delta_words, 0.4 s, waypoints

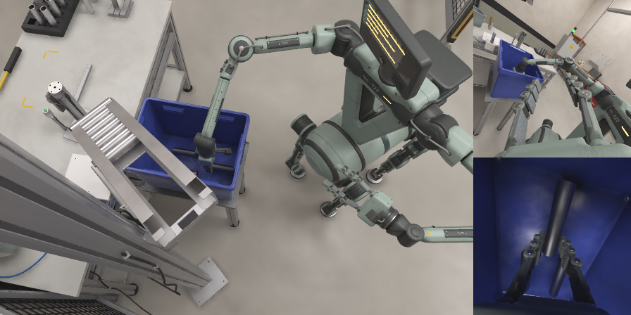R -155 1424 530, -1 100 0, -18 0 -98, 29. L 247 993 330, -72 7 69, 42 -75 51, 52. Camera 2049, -3 93 37, 100 3 0

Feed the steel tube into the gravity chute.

R left 1 up 87 tipaway 0 close 29 L left 47 up 11 away 18 tipnear 3 ccw 6 tipright 2
